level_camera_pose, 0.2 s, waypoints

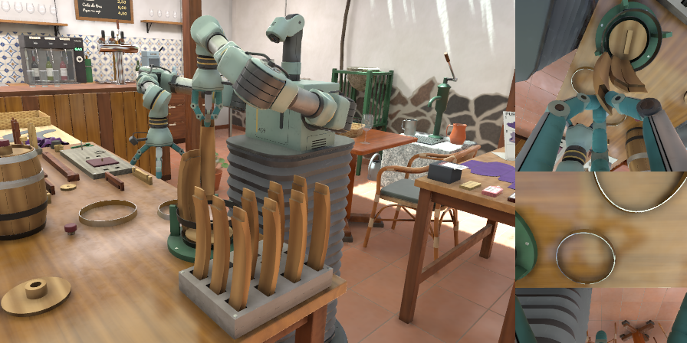R -316 396 1253, 1 100 0, -18 0 98, 142, tips 0 -108 127, 96 55 129, -95 55 129. L -141 196 1114, -4 100 9, 19 10 -98, 4, tips 0 14 147, 6 -6 144, -4 -5 144. Base. Camera 545, 1 30 95, 100 -3 0
R421599563501600500482500598142t500500500i500500500m500500500 L465549528496600509519510402004t500500500i500500500m500500500 B500500500

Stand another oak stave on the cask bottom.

R421599563500600500482500598142t500499499m499500499 L465561527496599510519511402012t500477487i481514484m520514483
